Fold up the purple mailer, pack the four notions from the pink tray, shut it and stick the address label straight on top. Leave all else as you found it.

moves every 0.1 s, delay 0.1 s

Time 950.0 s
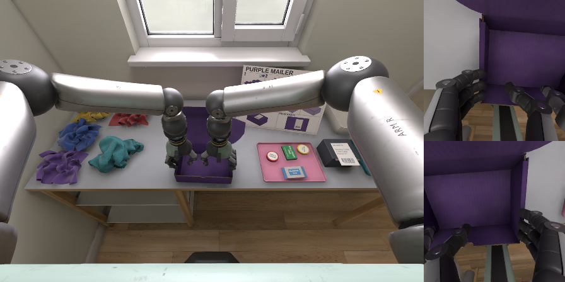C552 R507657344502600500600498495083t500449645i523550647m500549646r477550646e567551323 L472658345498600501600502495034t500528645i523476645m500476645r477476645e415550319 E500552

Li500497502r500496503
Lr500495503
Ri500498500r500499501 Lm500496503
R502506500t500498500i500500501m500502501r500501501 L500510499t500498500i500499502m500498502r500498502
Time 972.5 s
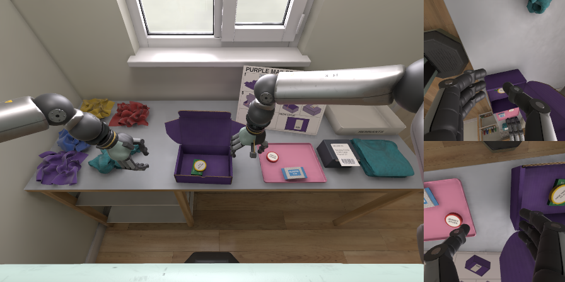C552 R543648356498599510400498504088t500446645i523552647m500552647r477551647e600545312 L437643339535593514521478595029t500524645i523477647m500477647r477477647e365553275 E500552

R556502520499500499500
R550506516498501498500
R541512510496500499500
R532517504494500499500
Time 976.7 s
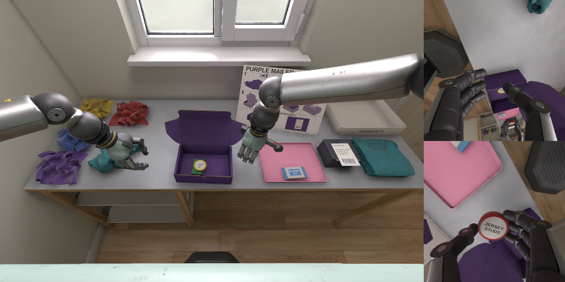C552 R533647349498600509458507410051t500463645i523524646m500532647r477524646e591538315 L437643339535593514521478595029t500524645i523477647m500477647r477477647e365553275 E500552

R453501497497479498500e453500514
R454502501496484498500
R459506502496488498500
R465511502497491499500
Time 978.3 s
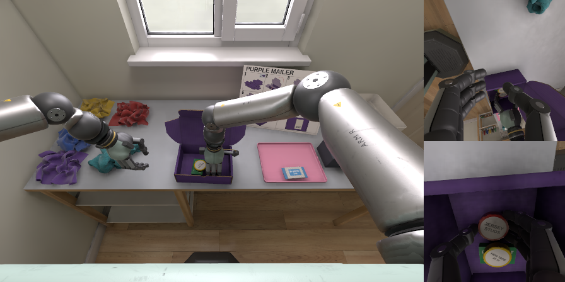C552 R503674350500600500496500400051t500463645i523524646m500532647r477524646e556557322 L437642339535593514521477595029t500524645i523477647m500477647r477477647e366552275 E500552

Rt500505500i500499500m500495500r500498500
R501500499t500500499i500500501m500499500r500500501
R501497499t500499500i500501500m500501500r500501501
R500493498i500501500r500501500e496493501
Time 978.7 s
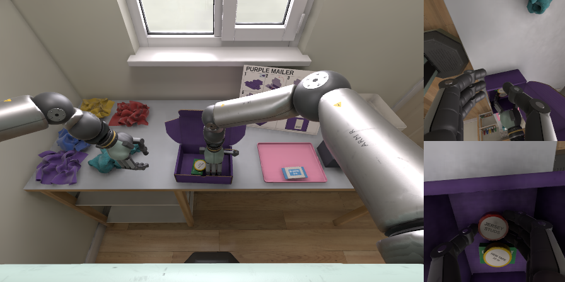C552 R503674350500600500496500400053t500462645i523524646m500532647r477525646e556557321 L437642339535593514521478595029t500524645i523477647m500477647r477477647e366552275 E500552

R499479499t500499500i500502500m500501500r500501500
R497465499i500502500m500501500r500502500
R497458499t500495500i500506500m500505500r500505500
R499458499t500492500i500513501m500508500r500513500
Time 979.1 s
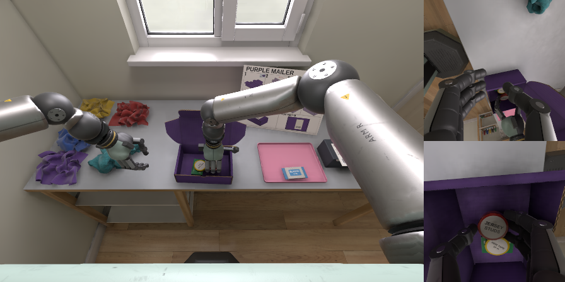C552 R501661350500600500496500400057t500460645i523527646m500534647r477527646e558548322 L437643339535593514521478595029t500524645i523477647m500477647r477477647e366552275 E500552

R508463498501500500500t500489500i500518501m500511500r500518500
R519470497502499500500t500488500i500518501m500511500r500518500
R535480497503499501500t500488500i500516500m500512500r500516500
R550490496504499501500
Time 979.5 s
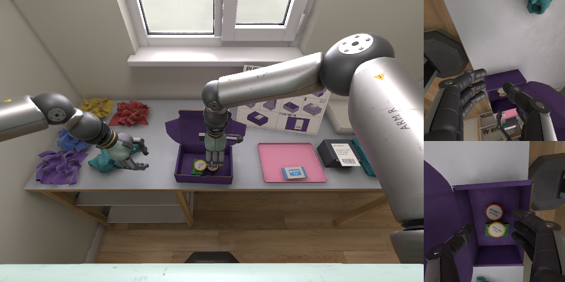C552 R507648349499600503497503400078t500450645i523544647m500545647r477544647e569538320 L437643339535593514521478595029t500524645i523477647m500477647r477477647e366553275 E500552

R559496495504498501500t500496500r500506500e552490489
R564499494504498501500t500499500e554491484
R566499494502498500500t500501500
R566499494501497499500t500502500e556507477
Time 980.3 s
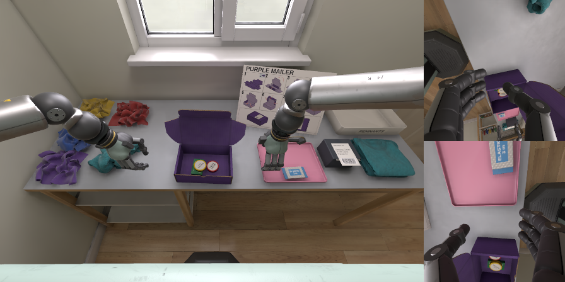C552 R565647346500599510505510401088t500446645i523551647m500552647r477552647e617540299 L437642339535593514521478595029t500524645i523477647m500477647r477477647e365552275 E500552

R555506495497498498500
R546512497496499499500e516511484
R536518498494499500500e510518491
R528519499493500501500e501515500
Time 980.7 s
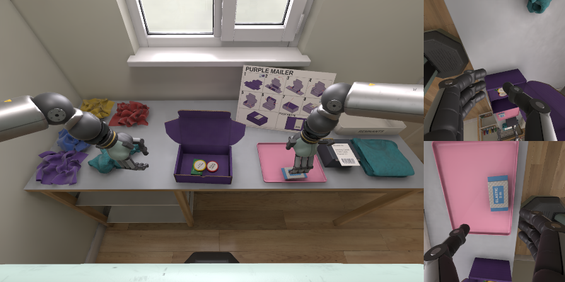C552 R586652345501600504507504400088t500446645i523551647m500552647r477552647e627545291 L437642339535593514521478595029t500524645i523477647m500477647r477477647e365552275 E500552

R516512499
R505504499499500500500
hold
hold
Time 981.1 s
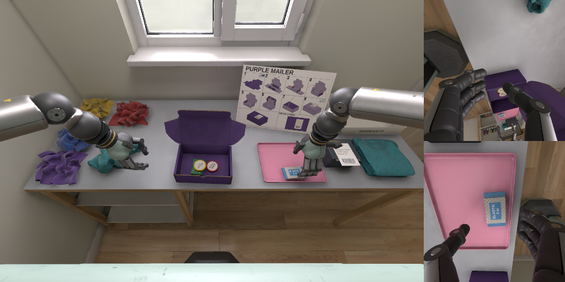C552 R591656344500600500507500400088t500446645i523551647m500552647r477552647e626547291 L437642339535593514521478595029t500524645i523477647m500477647r477477647e365552275 E500552

R500502500500519500500t500498500i500502500m500502500r500502500
R501506501500537500500t500495500i500506500m500506500r500506500
R501508501501544500500t500492500i500509500m500509500r500509500
R501507501501544500500t500490500i500511500m500511500r500511500
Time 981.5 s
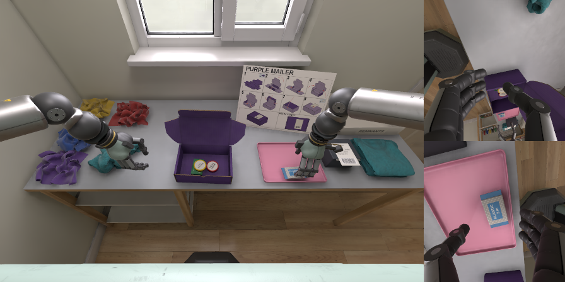C552 R591658345500600500464500407097t500443645i523556647m500557647r477557647e627550291 L437642339535593514521478595029t500524645i523477647m500477647r477477647e365552275 E500552

R501506500500545500500t500492500
R501506500500543500500e497506504
R501507501500543500500
R501508501501542499500
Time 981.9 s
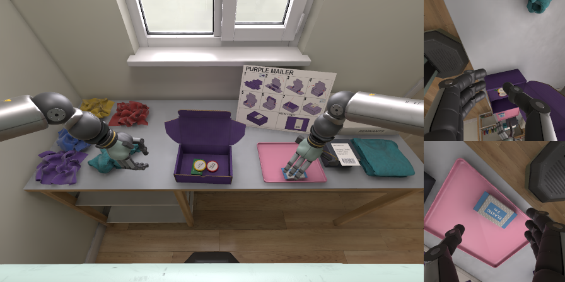C552 R591661345500600500418500443111t500435645i523564647m500564647r477564647e626554291 L437643339535593514521478595029t500524645i523477647m500477647r477477647e365553275 E500552

R501510500501534499500
R501511500500526500500
R500515500500518501500
R500518499500510500500
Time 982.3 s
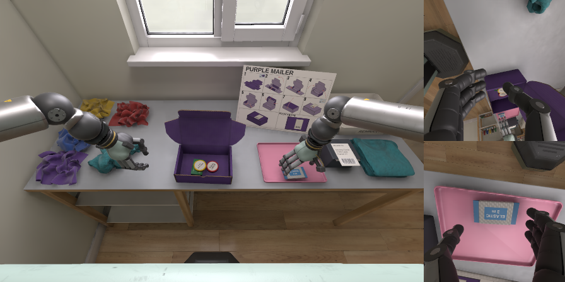C552 R592667346500600500400500490112t500434645i523564647m500564647r477564647e625559292 L437643339535593514521478595029t500524645i523477647m500477647r477477647e365553275 E500552

R500519500
R500519499
R500512499
hold
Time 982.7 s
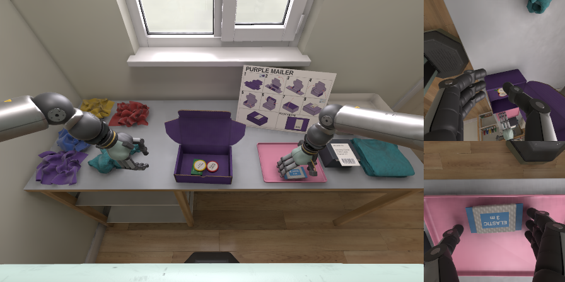C552 R591674346500600499400500493113t500434645i523564647m500565647r477565647e624563293 L437643339535593514521478595029t500524645i523477647m500477647r477477647e365553275 E500552

Rm500499500r500499500
hold
Rt500503500i500499500r500498500
Rt500506500i500495500m500495500r500495500
R500500498t500509500i500492500m500492500r500491500
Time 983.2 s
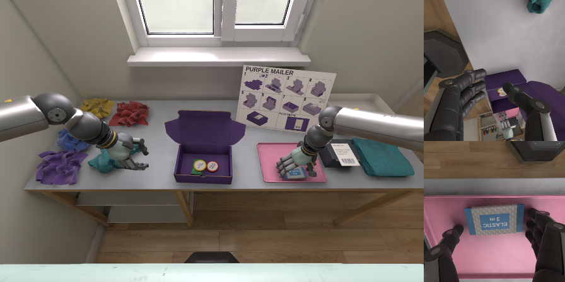C552 R592674346499600500400499493112t500435645i523564647m500565647r477565646e624563293 L437643340535593514521478595029t500524645i523477647m500477647r477477647e365553275 E500552

R500499498t500509500i500490500m500489500r500494500
R501499499t500502500i500495500m500495500r500494500
Ri500495500m500495500r500495500
Rt500497501i500499501m500498501r500498501
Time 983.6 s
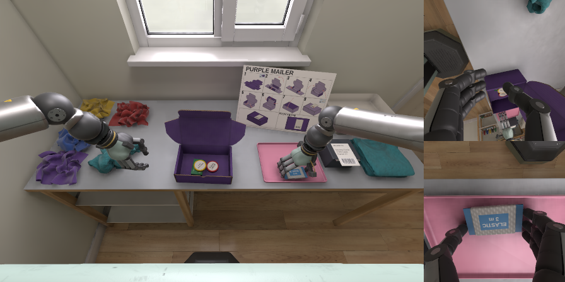C552 R592674346500600500400500493098t500442645i523557646m500557646r477558646e624563293 L437643339535593514521478595029t500524645i523477647m500477647r477477647e365553275 E500552

Rt500504501i500495501m500495501r500495501
Rt500511501i500493501m500492501r500493501
R501500500i500492500
R501500502t500507500i500494500m500494500r500496500
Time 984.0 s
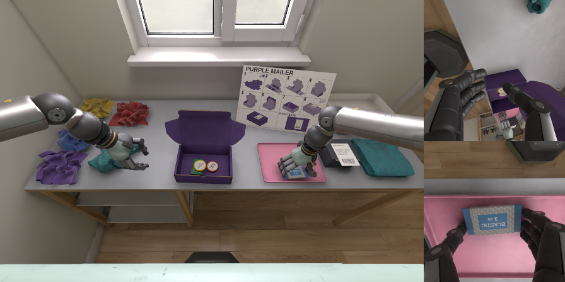C552 R592674346500600500400500493095t500442646i523554647m500554647r477553647e624562293 L437643339535593514521478595029t500524645i523477647m500477647r477477647e365553275 E500552

R500500506t500503500i500495500m500495500r500499500
R499500508r500501500
R499500505t500504501i500496500
R500500502t500508500i500495500m500494500r500499500
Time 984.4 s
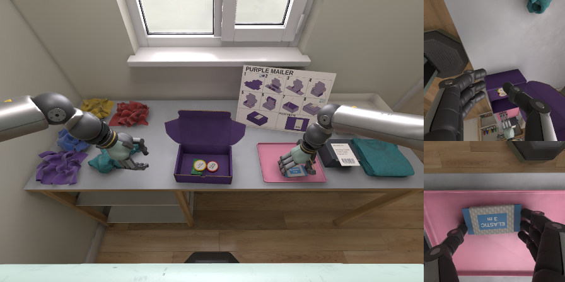C552 R591674349500600500400500493095t500441645i523553647m500553647r477551647e622563295 L437643339535593514521478595029t500524645i523477647m500477647r477477647e365553275 E500552

Rt500507500
Rr500498500
Rt500505501i500497500m500496500r500499500
Rt500502500i500499500m500499500r500499500
R500499499t500500501i500501500m500501500r500501500
R500497499t500499500
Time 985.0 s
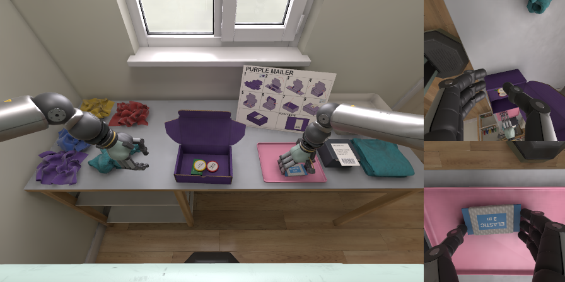C552 R591674349500600500400500493095t500441645i523553646m500553646r477551647e622563295 L437643339535593514521478595029t500524645i523477647m500477647r477477647e365553275 E500552

R500493499t500499500i500501500m500501500r500502500
R500488499t500499500i500502500m500502500r500503500e501492500
R500485499t500497500i500505500m500505500r500507500e502490499
R500489499i500506500m500506500r500507500
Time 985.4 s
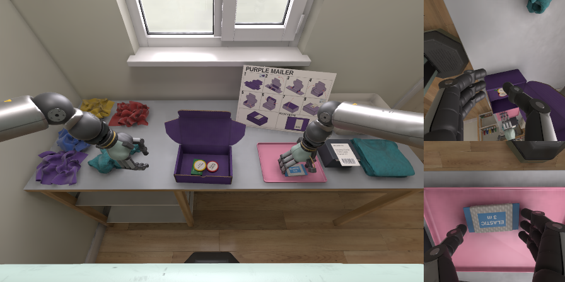C552 R591669349500600500400500493098t500440645i523555647m500556646r477554647e623560294 L437642339535593514521478595029t500524645i523477647m500477647r477477647e365552275 E500552

Rt500498500
Rr500503500
hold
R501498499500497500500t500505500i500498500m500498500r500499500
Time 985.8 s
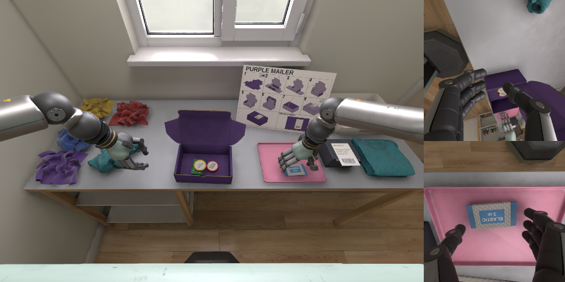C552 R591668349500600500400500493104t500438645i523560647m500560646r477559647e623559294 L437642339535593514521478595029t500524645i523477647m500477647r477477647e365552275 E500552

R500495498500483500500t500507500i500495500m500495500r500496500
R500492497500467500500t500506500i500495500m500495500
R500490496500460500500i500495500m500495500r500496500
R500490496500459500500i500495500m500495500r500495500
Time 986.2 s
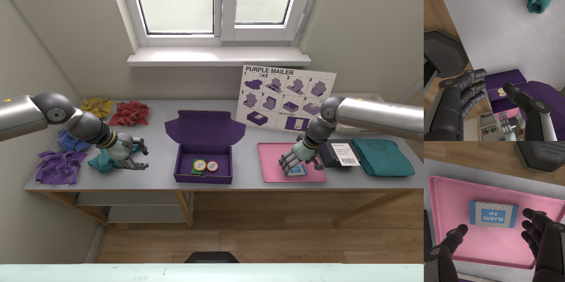C552 R591666348500600500412500453094t500444645i523555646m500555646r477556647e624556293 L437642339535593514521478595029t500524645i523477647m500477647r477477647e365552275 E500552

R500490496500460500500t500501500i500495500m500495500e500488501
R500490496499459500500t500502500r500496500e498487503
R500490497500459500500t500503500e500490501
R500490497500459501500t500500501r500499500e499490499
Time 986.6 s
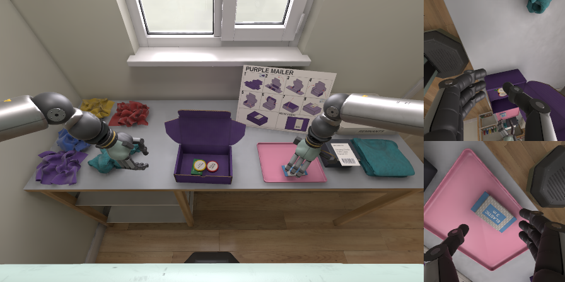C552 R591662347500600500456500410088t500445645i523551646m500551646r477551647e625551293 L437642339535593514521478595029t500524645i523477647m500477647r477477647e365552275 E500552

R500490497499460500500t500504500i500497500m500497500r500498500
R500491496500462500500t500501500i500500501m500500501r500499500
R500494497500476500500t500502500i500499500m500499500
R501497499500492500500t500501500i500501500m500501500
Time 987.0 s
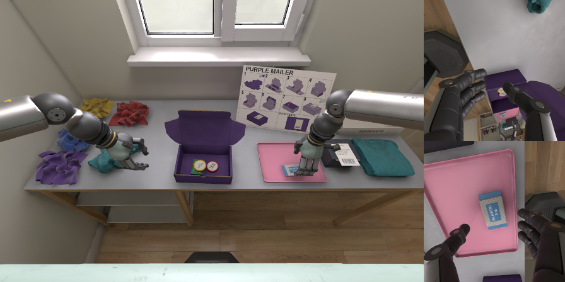C552 R591658346500600500506500400086t500447645i523550647m500550647r477551647e625548292 L437643339535593514521478595029t500524645i523477647m500477647r477477647e365553275 E500552

R500499499
hold
R500501499t500502500i500498500m500498500r500498500
R501507500t500505500i500495500m500495500r500495500
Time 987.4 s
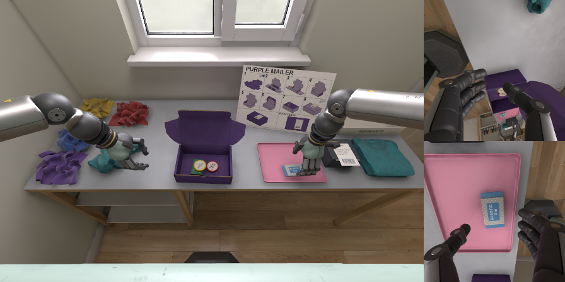C552 R591659346500600500507500400085t500448645i523550647m500550647r477550647e625548292 L437643339535593514521478595029t500524645i523477647m500477647r477477647e365553275 E500552

R502514500499500500500t500505500
R502518501i500495500m500495500r500495500
R502518501t500503500r500496500
R502518500
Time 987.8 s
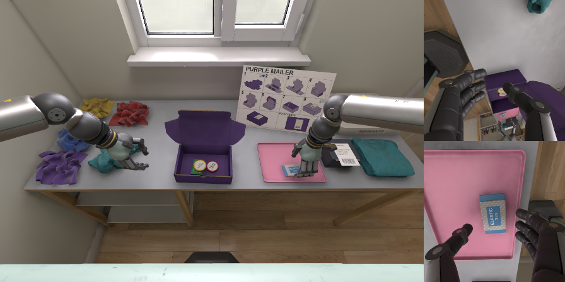C552 R592667347500600499507499400075t500452645i523544647m500544647r477544647e623552295 L437643339535593514521478595029t500524645i523477647m500477647r477477647e365553275 E500552

R502517500500500500500t500503500
R501517499t500500499i500499500m500499500
R500516499t500504500i500497500m500497500r500497500
R501509499t500501500i500499500m500499500r500499500
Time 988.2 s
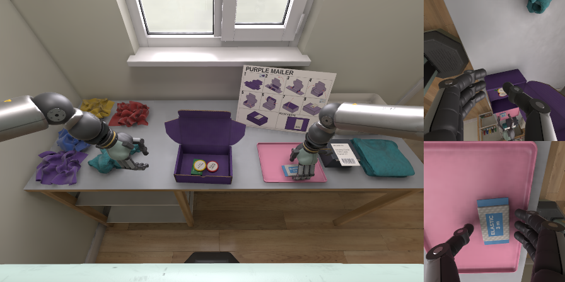C552 R593674347500600499507499400071t500455645i523542647m500543647r477543647e621556296 L437643339535593514521478595029t500524645i523477647m500477647r477477647e365553275 E500552

Rt500502500
Ri500501500m500501500r500501500
hold
Rt500502500i500498500m500498500r500498500
Rt500505500i500494500m500494500r500494500
Rt500509500i500491500m500491500r500491500
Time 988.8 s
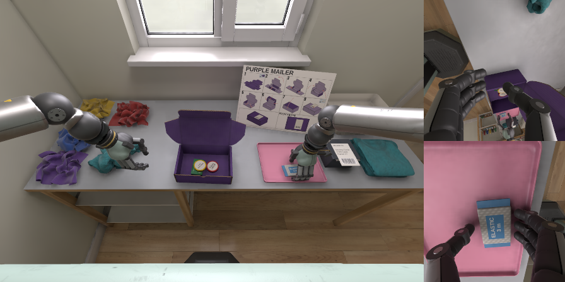C552 R593674348500600499507499400070t500455645i523542647m500542647r477543646e621556297 L437643339535593514521478595029t500524645i523477647m500477647r477477647e365553275 E500552

Rt500512500i500489500m500489500r500488500
Rt500512500i500488500m500488500r500488500
Rt500512500i500495500m500495500r500490500
Rt500501500i500500499m500500499r500501500
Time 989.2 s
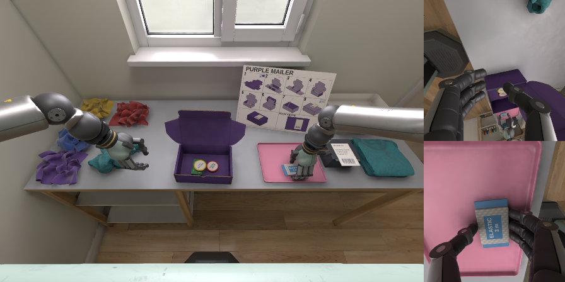C552 R593674348500600499507499400053t500462645i523532647m500532647r477533647e621556297 L437643339535593514521478595029t500524645i523477647m500477647r477477647e365553275 E500552

Rt500505499i500499499m500499499r500499499
Rt500509498i500496499m500496499r500497499
Rt500512498i500494499m500494499r500494499
hold
Ri500494499
hold
R500500498
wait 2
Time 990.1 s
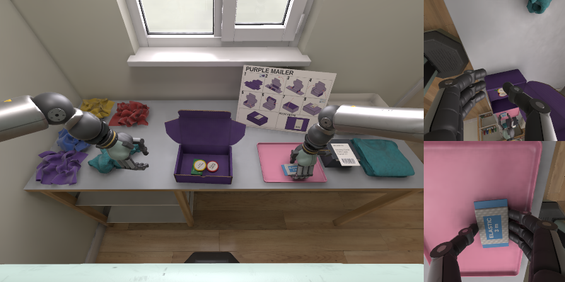C552 R593674348500600499507499400052t500463645i523532646m500532646r477533646e621556296 L437643339535593514521478595029t500524645i523477647m500477647r477477647e365553275 E500552

R500487498
R500473498500500499500e504483497 Le502500502
R500461499503500499500e509478491
R498456498505501499500e514481485
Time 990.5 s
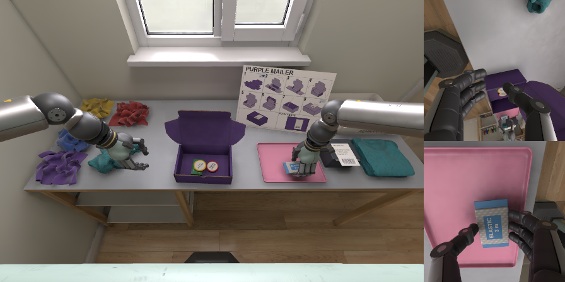C552 R593662347501600502506502400052t500463645i523532646m500532646r477533646e624550293 L437643339535593514521478595029t500524645i523477647m500477647r477477647e365553275 E500552

R492458498505505499500e511490487
R484464498504510499500
R471475499503518501500
R459485500502526502500
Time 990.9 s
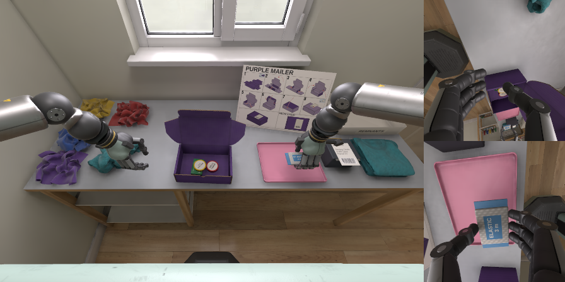C552 R585649347502600508491508401052t500463645i523532646m500532646r477533646e627546291 L436642340535593514521478595029t500524645i523477647m500477647r477477647e365553275 E500552

R449493500501533504500e478498524
R443497500501537505500e472500528
R440499499500539505500e467506530
R441500499500539505500e465508529
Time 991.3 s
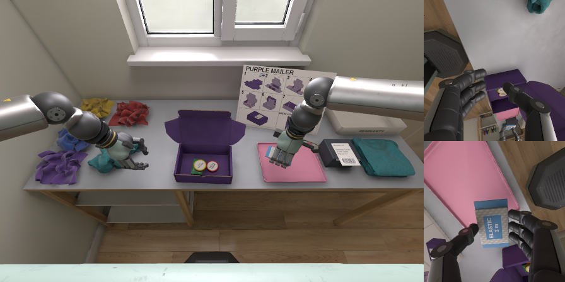C552 R561646347500600508441506420052t500463645i523532646m500532646r477533646e616546301 L437642339535593514521478595029t500524645i523477647m500477647r477477647e365552275 E500552

R443500500501537505500
R443500500501535504500
R442500500500532504500
R444499502499528503500e453505523
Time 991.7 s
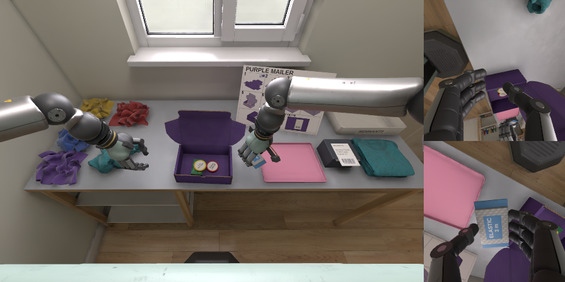C552 R532648348498600508406501466052t500463645i523532646m500532646r477533646e599551313 L437643339535593514521478595029t500524645i523477647m500477647r477477647e365553275 E500552

R446500502499522502500e450500521
R448500503499517501500e448495517
R448500503498513501500e446494514
R449500503497510500500e443494510
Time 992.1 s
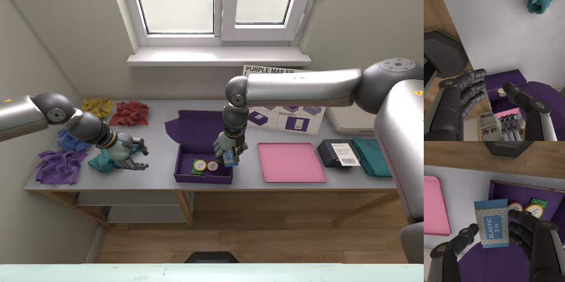C552 R512648349499600506401499488052t500463645i523532646m500532646r477533646e576549320 L437642339535593514521478595029t500524645i523477647m500477647r477477647e365552275 E500552

R451501503497509500500e443494506
R453501504498508500500
R458505504498507500500
R468514502498505500500
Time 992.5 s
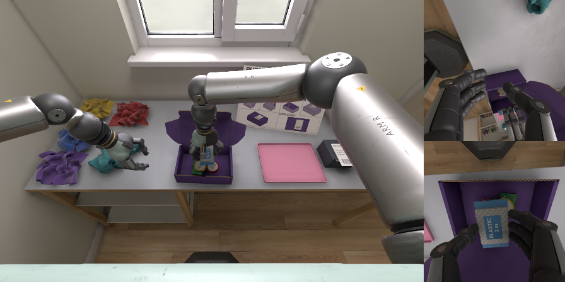C552 R491650350500600501400500501052t500463645i523532646m500532646r477533646e553550321 L437643339535593514521478595029t500524645i523477647m500477647r477477647e366553275 E500552

R480522501499503500500
R490529500
R497530499
R500527499501500501500
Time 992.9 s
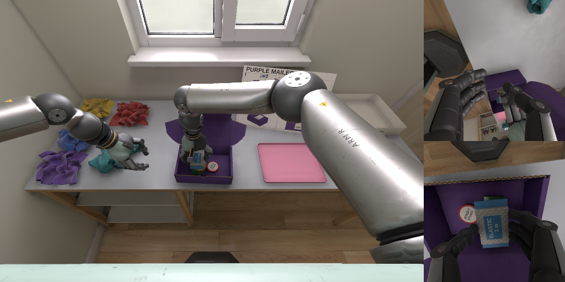C552 R485662351500600499400501504052t500463645i523532646m500532646r477533646e544559319 L437643339535593514521478595029t500524645i523477647m500477647r477477647e366553275 E500552

R501521499
R501514499
R501506499
hold
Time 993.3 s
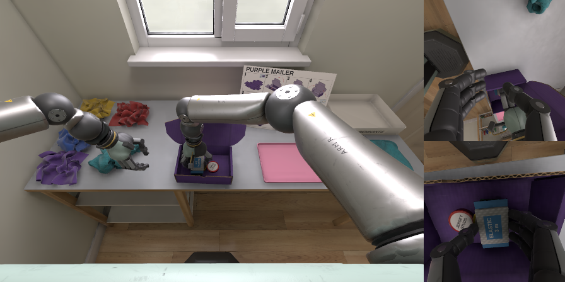C552 R485669351500600500400500504052t500463645i523532646m500532646r477533646e542564319 L437643339535593514521478595029t500524645i523477647m500477647r477477647e366553275 E500552

R501499499
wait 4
R502499499
hold
hold
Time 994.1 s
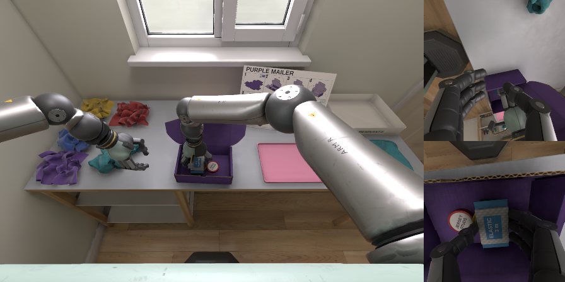C552 R485669351500600500400500504052t500463645i523532646m500532646r477533646e543563319 L437643339535593514521478595029t500524645i523477647m500477647r477477647e366553275 E500552

hold
Rt500506499i500497500m500497500r500497500
Rt500501500i500499500m500499500r500499500
Rt500499500i500501500m500501500r500501500
Rt500499500
Rt500499500i500501500m500501500r500501500
Rt500499500i500502500m500502500r500502500
Rt500495500i500505500m500505500r500505500
Rt500491500i500510500m500509500r500509500
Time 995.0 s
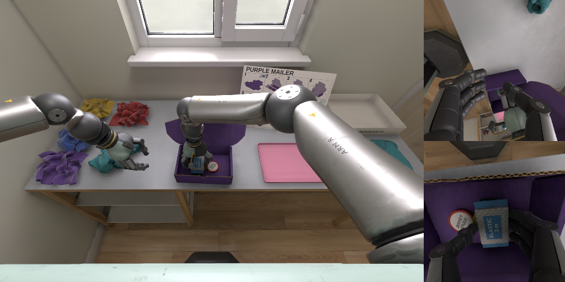C552 R485669351500600500400500504057t500460645i523535646m500535646r477536646e543563319 L437643339535593514521478595029t500524645i523477647m500477647r477477647e366553275 E500552

Rt500493500
Rt500496500m500506500
Rt500499500
hold
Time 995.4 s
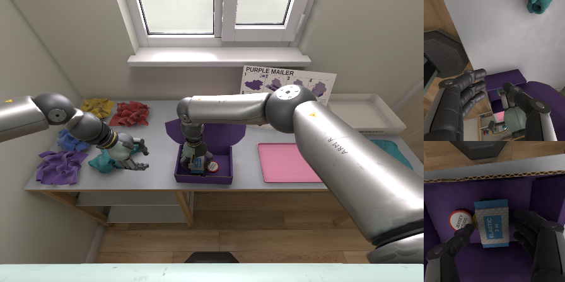C552 R485669351500600500400500504071t500454645i523543646m500543646r477543646e543563319 L437643339535593514521478595029t500524645i523477647m500477647r477477647e366553275 E500552

Rr500501500
R501498499
R502493499
R503485499
R504476499e505482503
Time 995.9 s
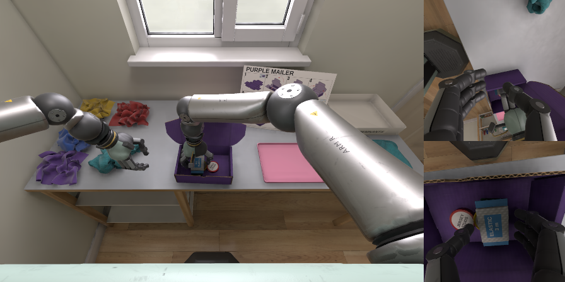C552 R485664351500600500400500504072t500454645i523543646m500543646r477543646e544562319 L437643339535593514521478595029t500524645i523477647m500477647r477477647e366553275 E500552

R505468498
R506464498
R506463499
R505471499e502480500
